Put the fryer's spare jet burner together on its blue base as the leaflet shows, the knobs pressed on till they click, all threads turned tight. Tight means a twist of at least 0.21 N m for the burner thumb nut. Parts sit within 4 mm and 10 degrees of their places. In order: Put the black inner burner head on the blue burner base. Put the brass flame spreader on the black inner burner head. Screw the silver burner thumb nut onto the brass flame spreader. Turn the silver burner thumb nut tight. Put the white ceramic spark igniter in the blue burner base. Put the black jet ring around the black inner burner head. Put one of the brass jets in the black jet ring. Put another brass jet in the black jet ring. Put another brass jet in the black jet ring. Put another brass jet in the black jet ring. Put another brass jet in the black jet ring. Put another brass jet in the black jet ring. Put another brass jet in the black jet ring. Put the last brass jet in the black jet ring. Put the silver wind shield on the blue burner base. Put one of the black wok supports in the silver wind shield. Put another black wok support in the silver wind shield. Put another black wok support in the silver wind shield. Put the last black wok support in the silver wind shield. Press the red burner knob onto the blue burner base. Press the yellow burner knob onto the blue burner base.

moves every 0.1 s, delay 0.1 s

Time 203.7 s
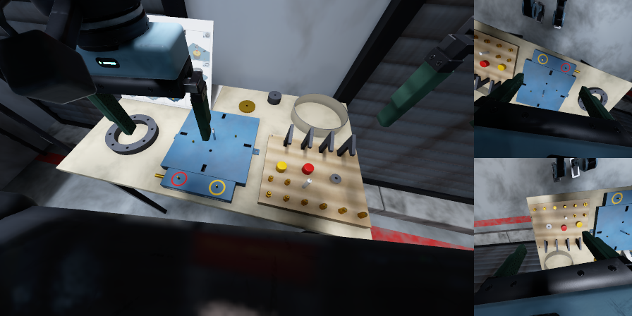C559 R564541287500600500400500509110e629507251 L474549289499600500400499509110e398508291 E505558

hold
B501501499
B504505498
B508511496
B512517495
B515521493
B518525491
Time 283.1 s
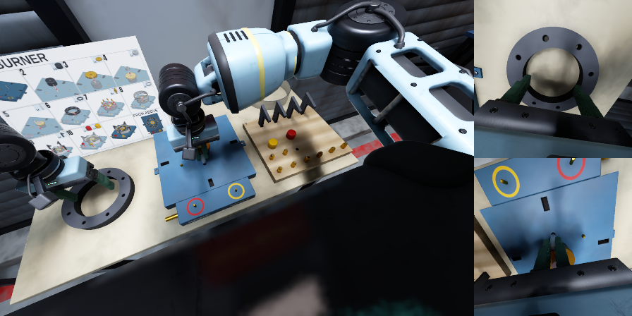C558 R475601311500600500407500462010e550532325 L400610287500600499407499463084e368543219 E478558

hold
R500501500
R500502500
R500504500
R500505500
R500506500
R500506500
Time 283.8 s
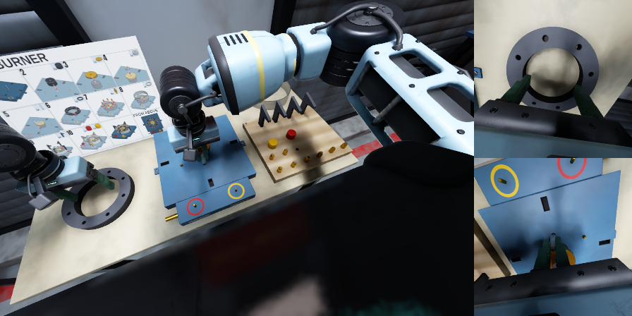C558 R475603311500600500407500462010e550533325 L400610287500600499407499463084e368543219 E478558

R500506500
R500504500
R500502500
hold
hold
L501507499
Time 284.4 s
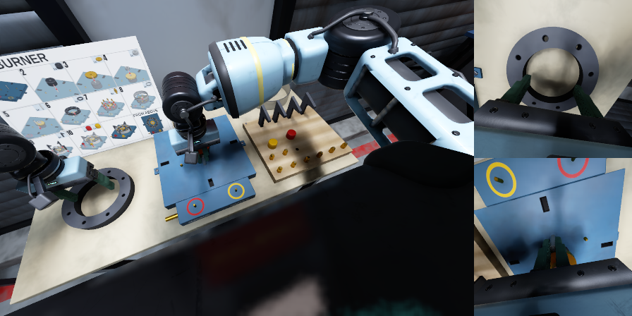C558 R475605311500600500407500463010e550534325 L400610287500600499407499463084e368543219 E478558

L502513498500500499500
L502515498
L501513498
L501507499
hold
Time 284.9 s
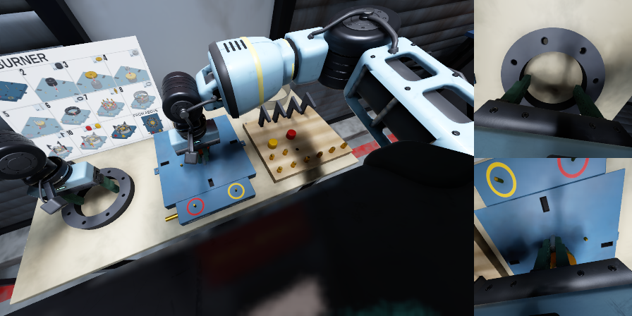C558 R475605311500600500407500462011e550534325 L401616286501600499407500463084e368546218 E478558

hold
R500501500499499500515 L500499500500501500526
hold
R500501500500500500500 L500498500500500500500
R500497500 L500495501
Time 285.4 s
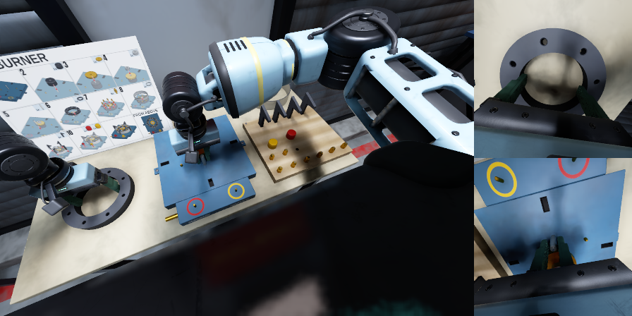C558 R475605311500600499408500462026e550535325 L401616286500600499407500464098e368546218 E478558

R500484500 L502484501
R503469499 L506471503
R515463498 L518461510
R528465497 L530461515e508483524
R541477496 L539467520e512484532
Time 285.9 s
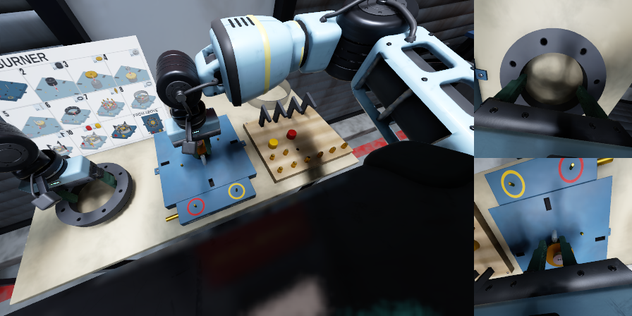C558 R479592311500600500408500462026e557527325 L406606289501600499407500463098e370541224 E478558

R548488496 L542474522e515488535
R551495495 L544480521e519492538
R552496495 L545481522e521492537
R552497495 L546483522501500500500e524492537
R552497495 L545483522e527491536
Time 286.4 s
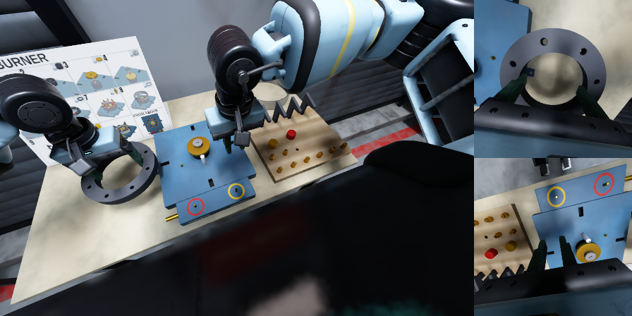C558 R505587309499600500407499462026e584525323 L428596300500600499407500463098e380537244 E478558

R552499495 L545482522
R550504495 L545482522
R543519495 L545485521
R533532497e531516485 L545487521
R519542498 L545493522e539493528
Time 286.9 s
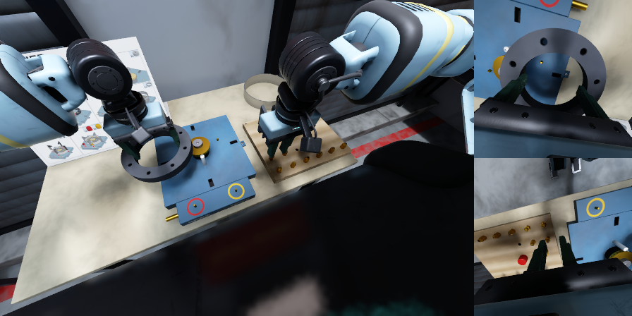C558 R530592307500600499407499462026e608532314 L452589313500600500407500463098e398535262 E478558

R507546500 L543500521
R501541500 L535514518
R500531500 L526528512
R500516499 L513531505
R500505499 L504524501
